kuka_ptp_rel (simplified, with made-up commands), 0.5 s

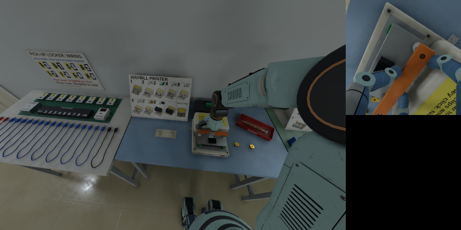R joints -7 14 117 -1 40 9, 395 50 128, -1 0 -100, 100 -1 -1, 51, tips 0 -11 147, 39 23 147, -39 22 147. Torso joints 250. Base. Camera 50 217 692, 63 6 -78, 9 -100 0

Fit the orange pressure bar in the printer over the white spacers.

PTP_REL {A1 0.03, A2 1.33, A3 0.57, A4 -0.06, A5 -1.90, A6 0.05}
GRIP(35.9)
